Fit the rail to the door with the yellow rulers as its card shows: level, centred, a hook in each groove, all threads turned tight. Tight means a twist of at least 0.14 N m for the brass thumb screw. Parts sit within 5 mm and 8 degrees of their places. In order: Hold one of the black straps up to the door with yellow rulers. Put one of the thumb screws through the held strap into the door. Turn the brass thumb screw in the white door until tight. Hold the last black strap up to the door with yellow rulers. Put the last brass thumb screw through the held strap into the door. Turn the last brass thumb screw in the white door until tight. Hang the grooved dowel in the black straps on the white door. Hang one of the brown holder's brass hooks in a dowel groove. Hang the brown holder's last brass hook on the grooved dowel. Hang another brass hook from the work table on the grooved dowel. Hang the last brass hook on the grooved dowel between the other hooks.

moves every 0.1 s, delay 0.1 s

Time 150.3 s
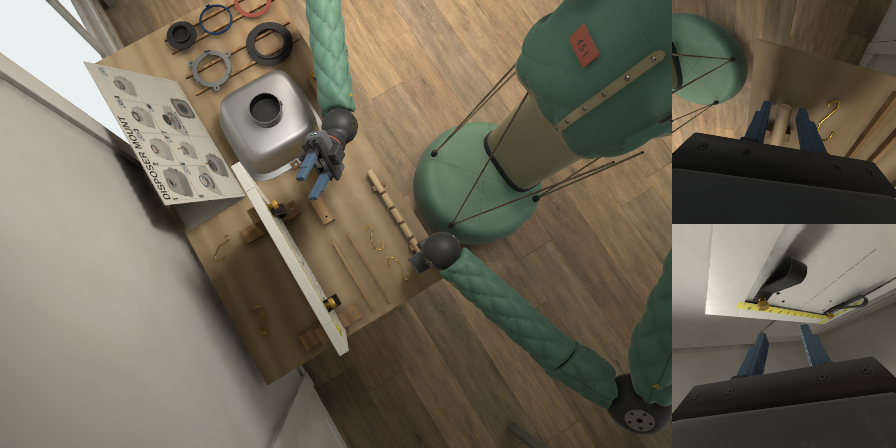C581 R484730301468452418541571443045e495725468 L561812271500600500414500449036e658742192

hold
hold
L501499501501500500464
hold
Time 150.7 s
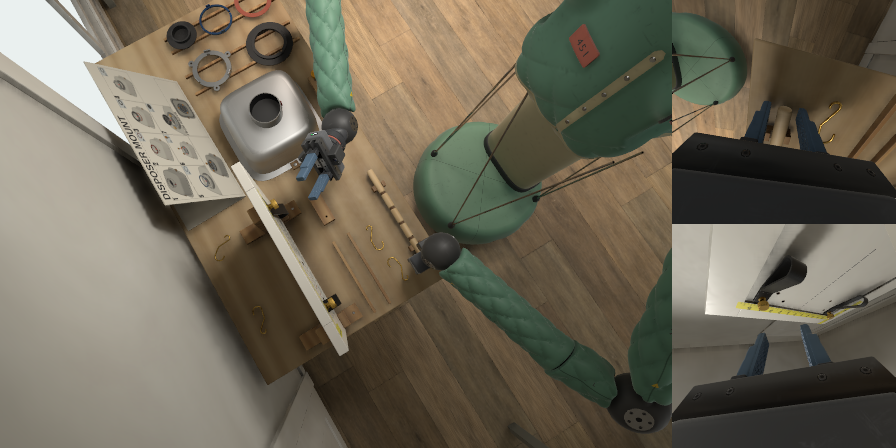C581 R484730301468452418541571443045e495725468 L561814271500600500414500449036e658743192

L501499500500500500500
hold
hold
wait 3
L501496500
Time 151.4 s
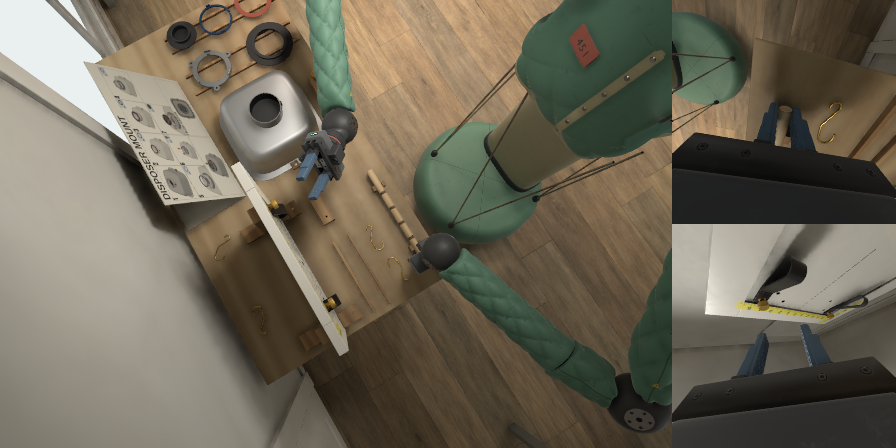C581 R484730301468452418541571443045e495725468 L561814271500600500414500449018e658743192

L501492500
L501487500
L501482500
L500480500
